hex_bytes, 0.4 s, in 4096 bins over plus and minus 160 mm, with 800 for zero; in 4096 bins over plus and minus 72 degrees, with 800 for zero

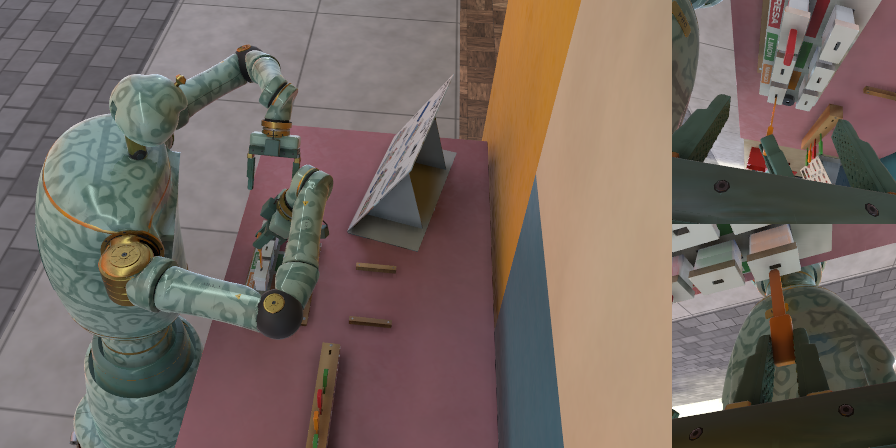R -153 1215 1164, -56 83 8, -14 0 -99, 18. L -134 1185 1304, -8 84 -53, 99 1 -13, 90. Base. Camera 2244, 1 71 71, 100 -1 0

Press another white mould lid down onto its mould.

84D81B878800800800FFF8008008008008008002F1800800800
